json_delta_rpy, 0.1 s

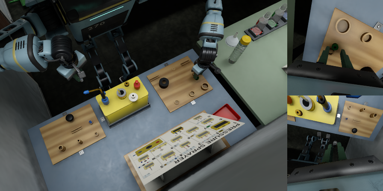R 363 -240 321, -1 1 -100, 41 -91 -1, 16. L 519 357 53, 0 0 -100, 17 -98 0, 35. Base. Camera 895 -215 1141, -35 20 -92, 49 87 0

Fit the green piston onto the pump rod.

{"right": {"grip": 0.12}, "left": {"position": {"x": 0.3, "y": 0.5, "z": -3.5}}}
